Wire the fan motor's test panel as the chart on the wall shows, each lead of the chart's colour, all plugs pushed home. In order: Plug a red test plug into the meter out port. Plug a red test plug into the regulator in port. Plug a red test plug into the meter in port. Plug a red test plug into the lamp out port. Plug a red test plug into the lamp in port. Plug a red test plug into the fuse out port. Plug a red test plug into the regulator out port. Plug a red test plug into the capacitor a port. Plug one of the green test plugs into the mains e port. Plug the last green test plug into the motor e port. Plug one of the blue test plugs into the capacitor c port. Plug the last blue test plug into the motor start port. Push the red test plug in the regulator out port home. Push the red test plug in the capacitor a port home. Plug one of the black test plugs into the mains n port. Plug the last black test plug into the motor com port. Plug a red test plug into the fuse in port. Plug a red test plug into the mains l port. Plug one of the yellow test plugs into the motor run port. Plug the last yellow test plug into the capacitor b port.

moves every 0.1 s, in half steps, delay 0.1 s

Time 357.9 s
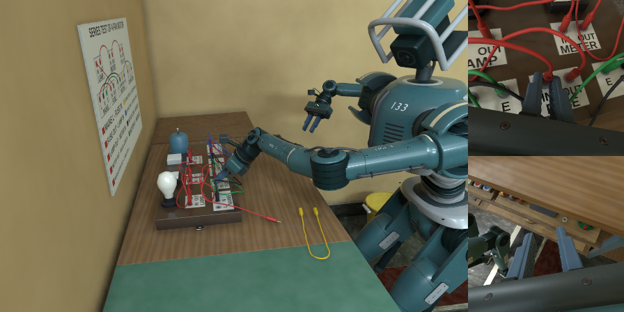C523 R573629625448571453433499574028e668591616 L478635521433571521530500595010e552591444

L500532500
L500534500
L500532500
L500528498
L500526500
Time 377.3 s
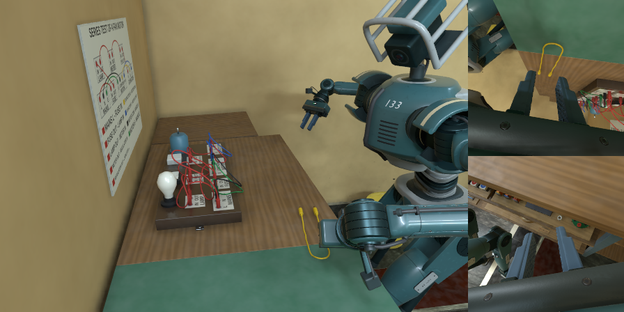C523 R572629633448571453433499574028e667591624 L551619412504569572400500507027e624581376

B500468500
B500465500
B500463500
B500462501
B500461501
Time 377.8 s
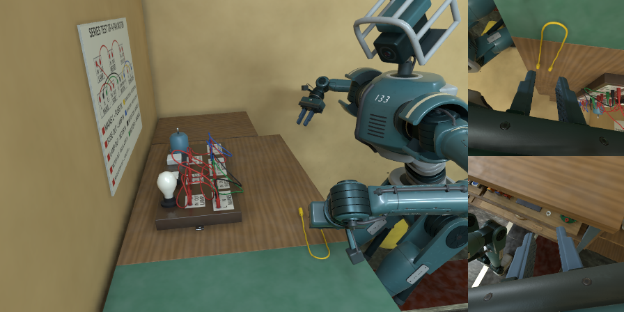C523 R570629650448571453433499574028e665591641 L549619429504569572400500507027e622581393

B500461501
B500460500
B500460500
B500461500
B500463500
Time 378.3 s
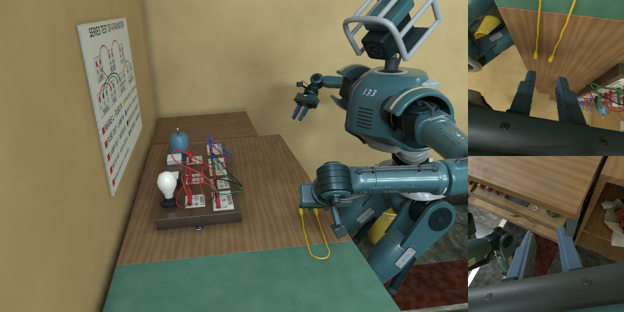C523 R567629670448571453432499574028e663591662 L547619449504569572400500506027e620581413

B500464500
B500466500
B500469501
B500472501
B500475500
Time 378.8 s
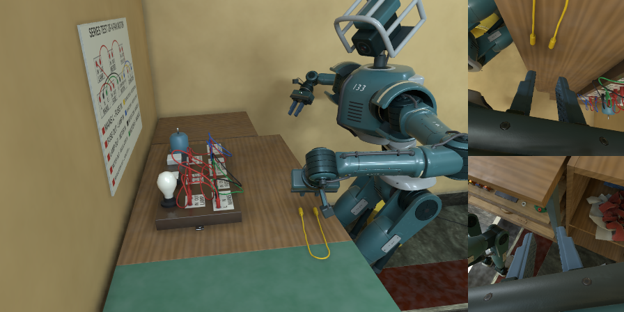C523 R565629689448571453432499574028e660591680 L545619467504570572400500506027e618581432

B500479500
B500483500
B500487500
B500491500
B500495500
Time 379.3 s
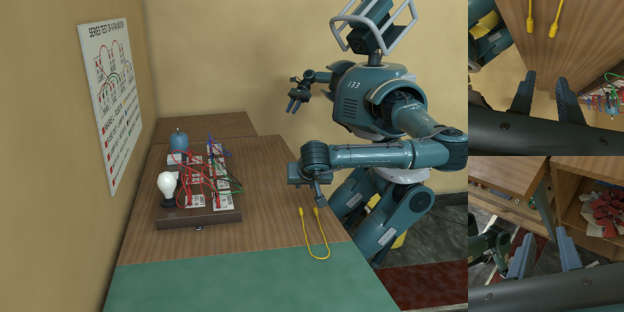C523 R564629699448571453432499574028e659591690 L544619477504569572400500506027e617581442

hold
hold
L500504500
L500528498
L499556494
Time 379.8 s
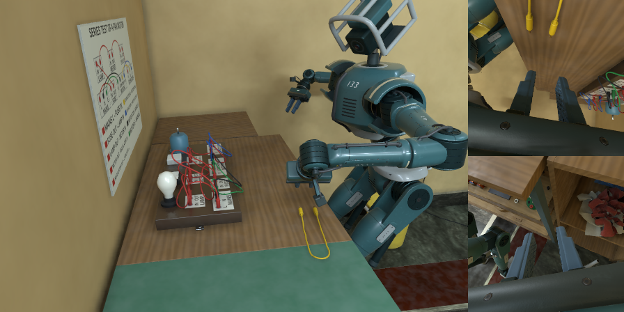C523 R564629700448571453432499574028e659591692 L544620478504569572400499506027e617581443

L499566494
L500556496
L500532498
hold
hold
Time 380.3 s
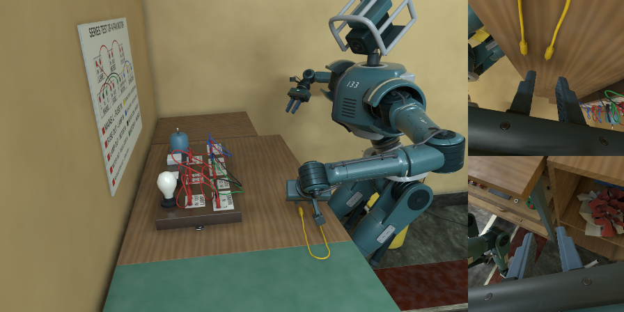C523 R564629700448571453432499574028e659591692 L544632477504569572400500506027e616582443

hold
hold
hold
L500498500
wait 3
L502518518
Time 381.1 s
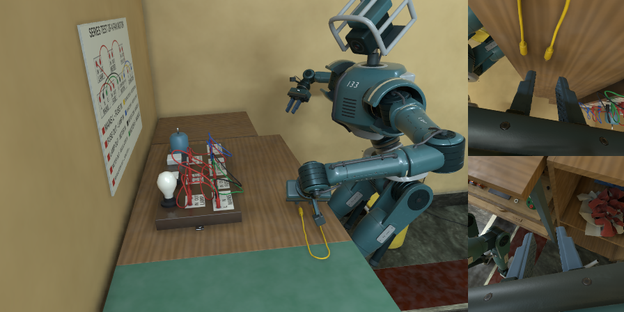C523 R564629700448571453432499574028e659591692 L544632477504569572400500506027e616582443

L502534538500498498500
L503544546
L500542542
L501540532
L500536520
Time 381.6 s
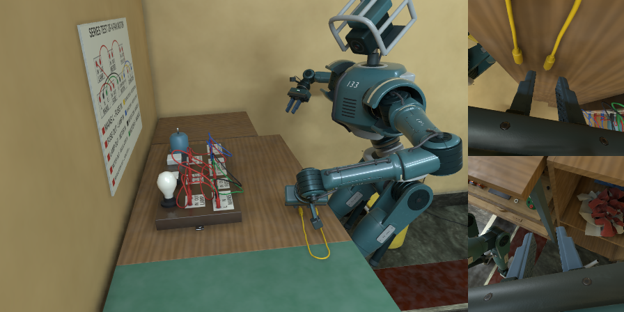C523 R564629700448571453432499574028e659591692 L544641487504570572400500506027e615584443

L501530510
L501524506
hold
L500504500
hold
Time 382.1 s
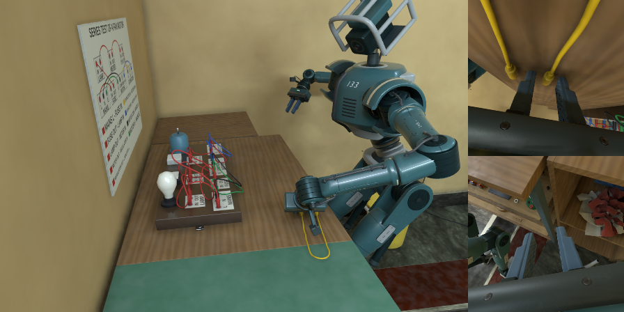C523 R564629700448571453432499574028e659591692 L544647489504570572400500506027e613585444

L500500500500500500472
hold
hold
hold
hold
hold
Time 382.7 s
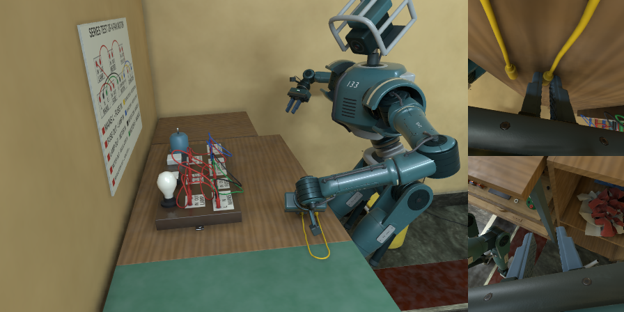C523 R564629700448571453432499574028e659591692 L544647489504570572400500506011e613585444

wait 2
L500470502500500504500
L499438506499502510500
L496412517496506521500
L491406531495510531500
L488404543496512535500
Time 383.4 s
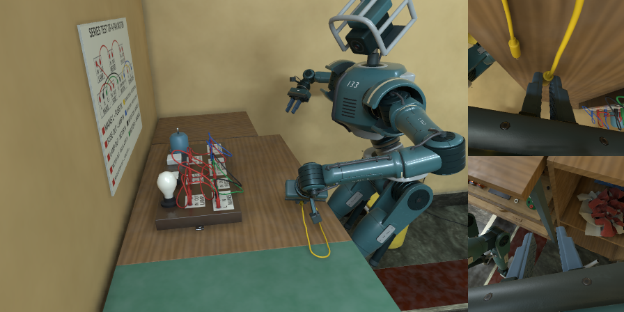C523 R564629700448571453432499574028e659591692 L544636490500571571401493507011e617583443

L486408556494512537500
L481420570492512535500
L478434583490512535500
L475450593490512535500
L476460597488512535500e450498503
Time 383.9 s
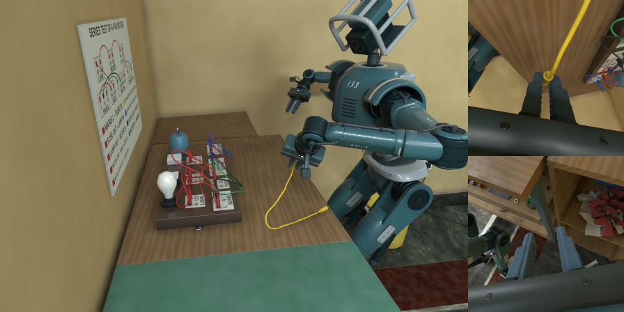C523 R564629700448571453432499574028e659591692 L539614506485573566409463520011e618580443

L474466601485512534500e434496505
L474472601483510532500
L475476603481510530500
L474474601481512530500
L472474599479512530500
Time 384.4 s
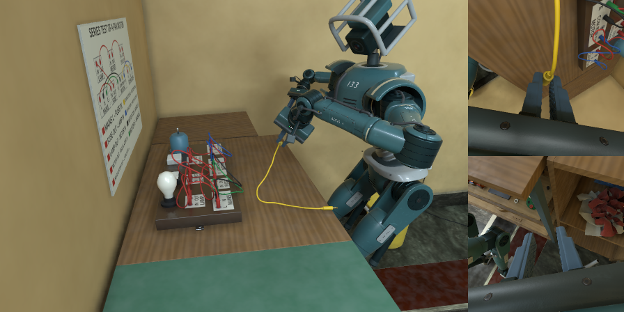C523 R564629700448571453432499574028e659591692 L533606532469576558426443535010e599580446

L472476597477512529500
L468476596475512527500e385462574
L459476591472510525500
L448476580472510525500
L437480569470512523500
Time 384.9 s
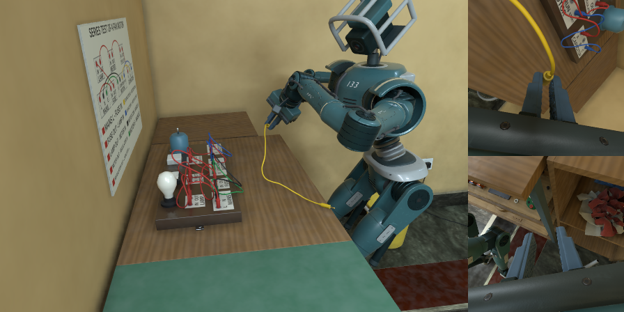C523 R564629700448571453432499574028e659591692 L524599557456578545446437556010e570572462

L423484548470512521500
L413492531470510519500
L411506513468510519500e468480558
L412522505468512517500e475486549
L415536499468512517500
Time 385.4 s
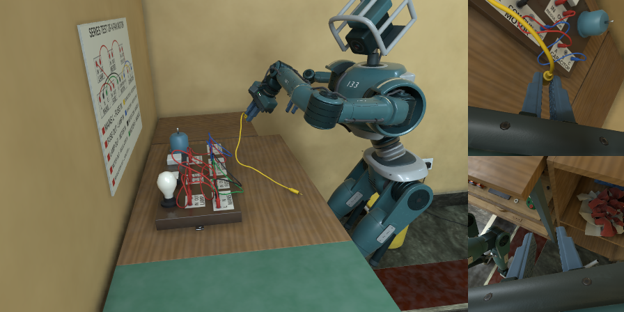C523 R564629700448571453432499574028e659591692 L504597569445579528464447577010e555565482

L419548494467512515500
L427556492465510514500
L431558489465510512500
L432560489465510512500
L436564488465510512500e483512546
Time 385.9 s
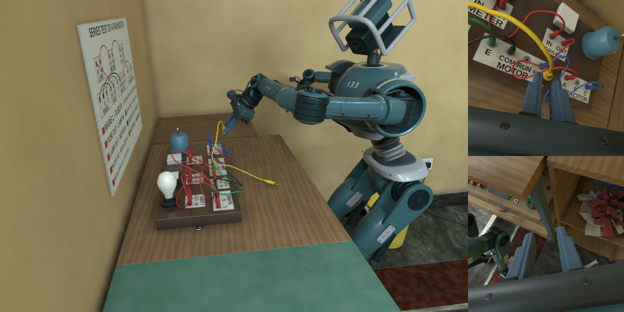C523 R564629700448571453432499574028e659591692 L484609569437577510478470593010e549566494

L441568490463510510500
L449566491467510507500
L467564493474508505500
L485554493484504504500
L496534496
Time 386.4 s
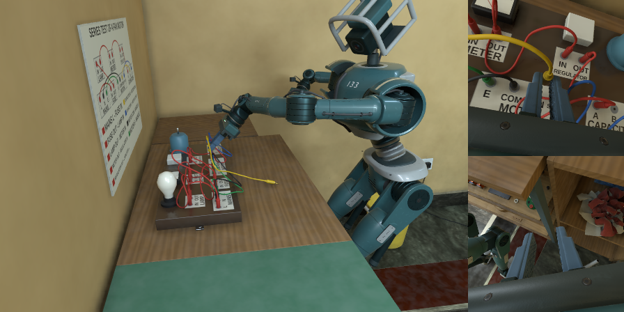C523 R564629700448571453432499574028e659591692 L470625567431573494488497599010e545571506

hold
hold
hold
hold
hold
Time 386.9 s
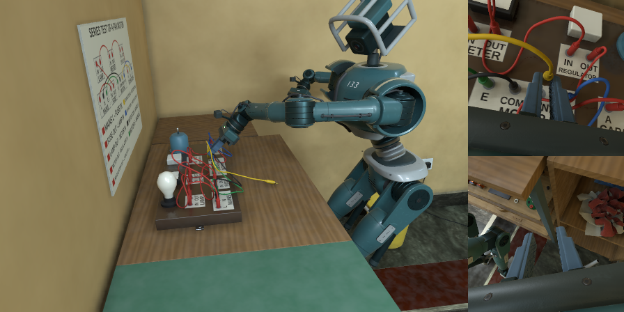C523 R564629700448571453432499574028e659591692 L470629566431572492489500599010e544574507

L502500500498500500500
L504500500496500500500
L500506500496500500500
L494514499
L494518499
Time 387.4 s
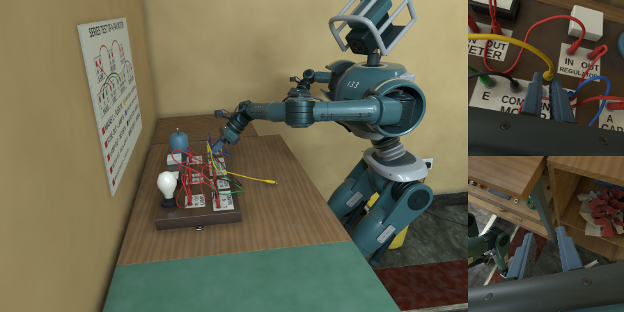C523 R564629700448571453432499574028e659591692 L470629566431571491489502599010e544574507

L500516500
L510510501
L516506502
L518500500e501492494
L514500501e502488496
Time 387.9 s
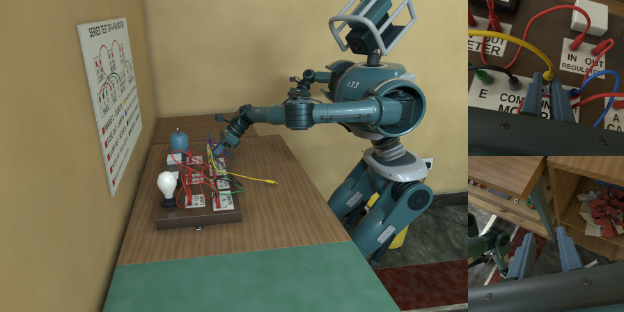C523 R564629700448571453432499574028e659591692 L471633566431571491489502599010e544576507

L508498501e500494500
hold
hold
hold
hold
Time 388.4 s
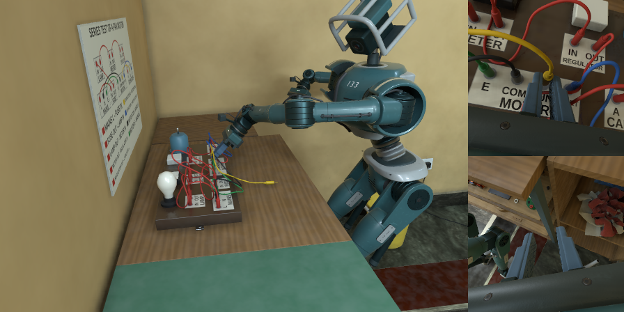C523 R564629700448571453432499574028e659591692 L473633567431571491489502599010e544574507

L500502500
L500504500
L500508500
L500510500
L500510500
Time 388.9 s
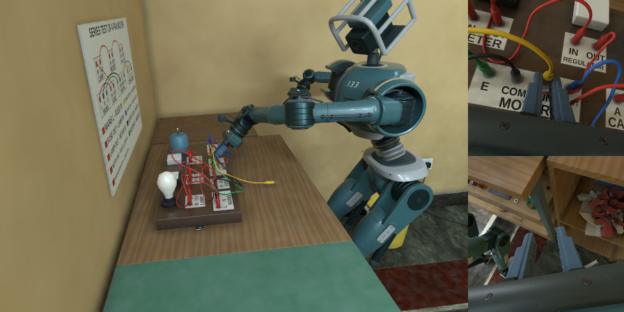C523 R564629700448571453432499574028e659591692 L473634567431571491489502599010e544575507

L500510500
hold
hold
hold
L500516500
L500526500
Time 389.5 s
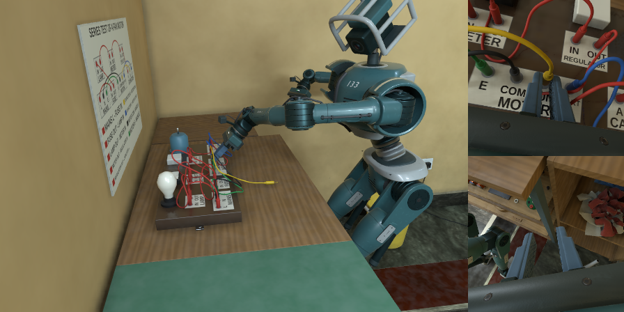C523 R564629700448571453432499574028e659591692 L473635567430571491489502599010e544576507

L500532500
L500534500
L500536500
L500530500
hold
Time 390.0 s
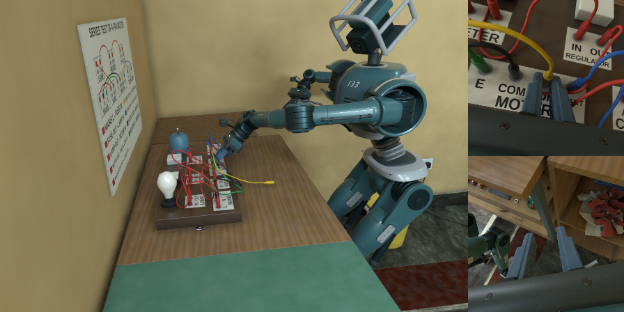C523 R564629700448571453432499574028e659591692 L473637567429570491488501599011e544578507

hold
L500518498
L500508500
L502502500
L502498500
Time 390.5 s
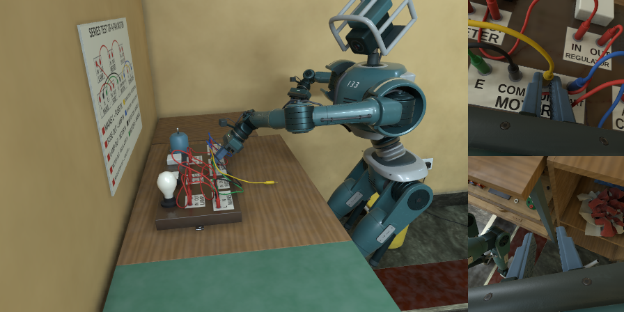C523 R564629700448571453432499574028e659591692 L473637567430571491489502599011e544578507

L502496500
Le500488502
hold
hold
L502496500500500498517
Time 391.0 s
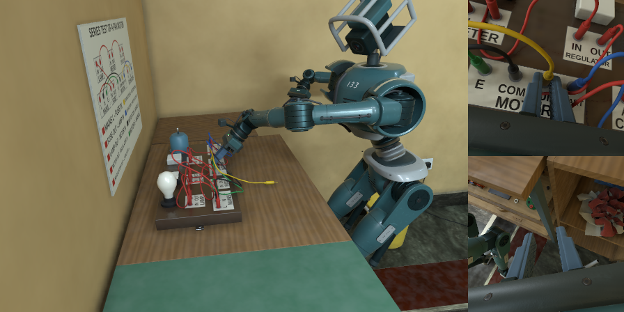C523 R564629700448571453432499574028e659591692 L473637567431571491489502599011e544577507

hold
hold
hold
hold
hold
L522478502
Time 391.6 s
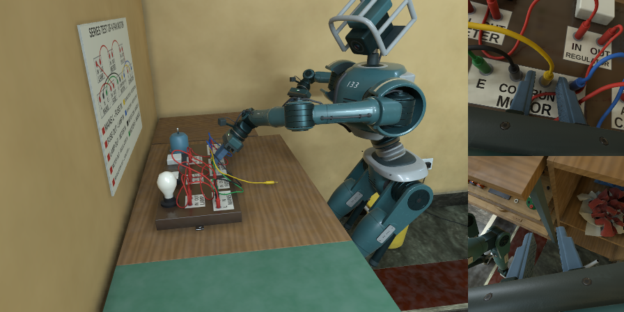C523 R564629700448571453432499574028e659591692 L473637567431572491489502599028e544576507

L545454505
L561434508499500494500
L565432507500500484500
L561434506501500472500
L554440500502500464500e508458495
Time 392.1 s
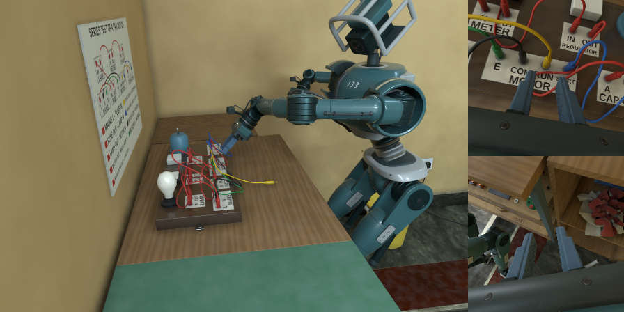C523 R564629700448571453432499574028e659591692 L484625568435575491489502599028e546569503

L543446486502500460500e509464489
L535452470504500457500e510474481
L531468451504500457500
L532482436504502459500
L531494430504502459500
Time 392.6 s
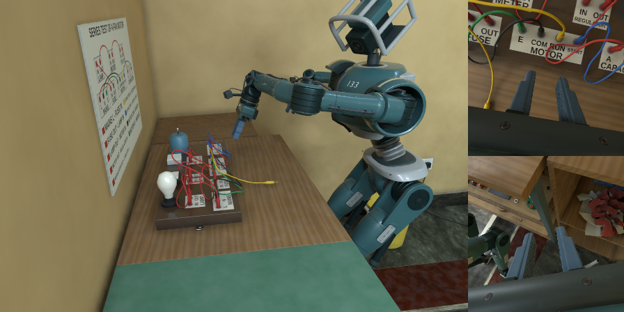C523 R564629700448571453432499574028e659591692 L495612563464593493490503599028e548562499

L531498428504500459500
L531500430504500459500
L531500430504500459500
L531500430502500460500
L531500430502500460500e510502479
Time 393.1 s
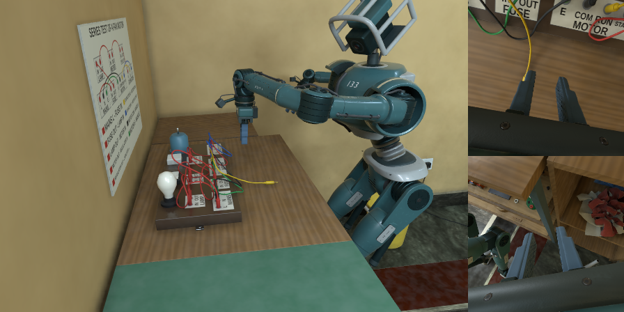C523 R564629700448571453432499574028e659591692 L504611545499600498492502600028e552565488

L531500430504500459500e510494481
L531502430504500459500e512486483
L531504430504500459500e509482489
L529508431504502459500e509484493
L529516433504502459500e504492498
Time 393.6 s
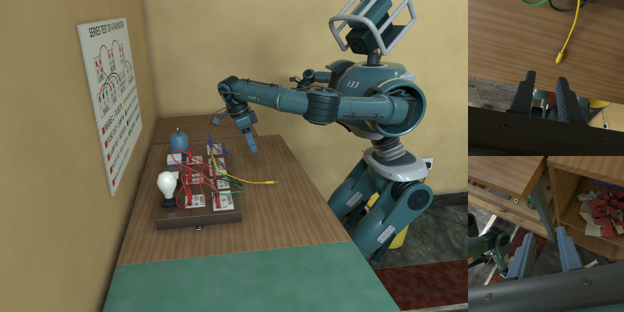C523 R564629700448571453432499574028e659591692 L512612527535594501493502600028e554563483

L526526439504500461500e496502504
L520534458502500466500e490510515
L511538475503500472500e484520522
L505526489e488512515
L502512496
